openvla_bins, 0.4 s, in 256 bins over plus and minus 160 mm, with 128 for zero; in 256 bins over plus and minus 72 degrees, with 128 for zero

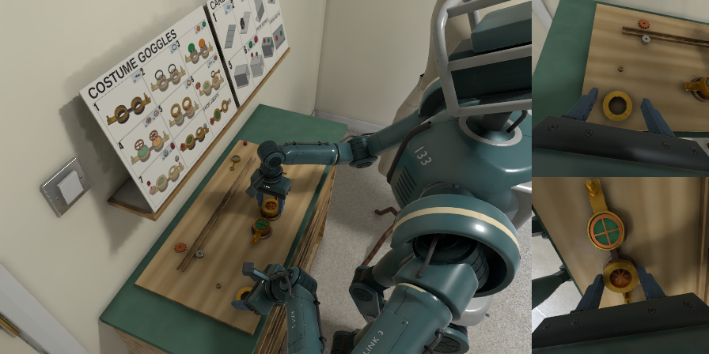R 15 88 1122, 1 71 70, -90 -30 31, 58. L -49 286 910, -56 30 77, 51 -61 60, 75. Base. Camera 911, 0 -70 -71

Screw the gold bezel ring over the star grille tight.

127 129 126 127 128 129 129 128 128 128 128 128 128 175 128 128 128
